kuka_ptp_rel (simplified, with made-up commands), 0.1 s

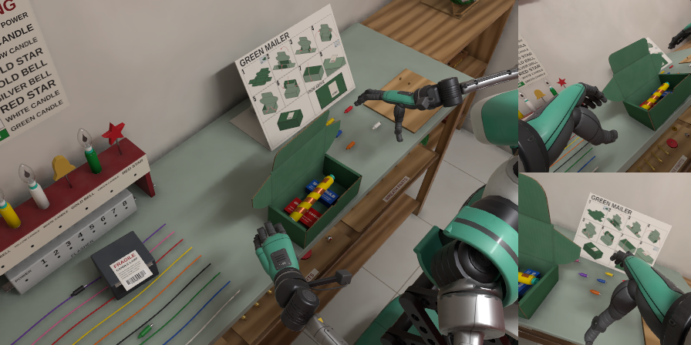R joints 106 78 -106 137 40 -48 87, 477 -160 144, 21 34 -92, 98 -5 20, 96, tips 15 -33 110, 21 126 110, 4 126 112, -13 126 108, -29 117 92. L joints 118 128 -114 131 -52 34 137, 388 341 170, 40 -43 -81, -79 28 -54, 62, tips 15 -9 124, 21 -86 126, 4 -85 125, -12 -86 122, -27 -88 109. Torso joints 220. Base. Camera 9 809 1142, 45 -46 -76, -72 -69 0

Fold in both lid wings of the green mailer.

R: PTP_REL {A1 -0.51, A2 -0.58, A3 0.21, A4 -0.25, A5 -1.83, A6 -0.28, A7 1.89}
R: SET_thumb({thumb_x 0.2, thumb_y 3.1, thumb_z 2.3})
R: SET_index({index_x -0.1, index_y -1.8, index_z 1.4})
R: SET_middle({middle_x 0.1, middle_y -2.9, middle_z 1.7})
R: SET_ring({ring_x 0.0, ring_y -3.2, ring_z 2.8})
R: SET_little({little_x 0.5, little_y -5.3, little_z 3.4})
L: PTP_REL {A1 -1.00, A2 -0.53, A3 0.10, A4 0.44, A5 -0.88, A6 -2.82, A7 1.74}
L: GRIP(61.9)
